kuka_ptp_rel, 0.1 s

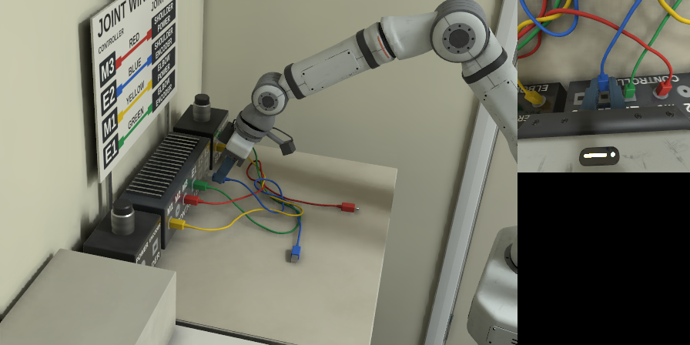R joints -14 36 88 -1 31 1, 728 161 54, 41 10 -91, -22 97 0, 15. Torso joints 380. Camera 103 1393 868, 35 -79 -50, -90 -43 6

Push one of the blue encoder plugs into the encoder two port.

PTP_REL {A1 -0.01, A2 0.65, A3 -1.22, A4 -0.01, A5 0.57, A6 0.01}
GRIP(0.0)
